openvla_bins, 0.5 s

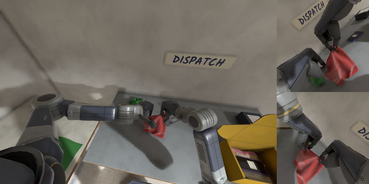R 136 123 561, -16 58 80, -28 -80 53, 0, tips 15 38 125, 16 53 126, 6 45 62, -10 43 56, -22 42 51. L 65 135 586, 19 61 77, -56 71 -43, 0, tips 17 -33 124, 17 -50 125, 7 -45 63, -10 -42 56, -22 -42 51. Base. Head 10 42. Camera 686, 0 -74 -67

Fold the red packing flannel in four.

139 139 169 140 129 126 0 128 128 128 128 128 128 128 128 128 128 128 128 128 128 128 138 141 163 141 129 126 0 128 128 128 128 128 128 128 128 128 128 128 128 128 128 128 128 128 128 128 128
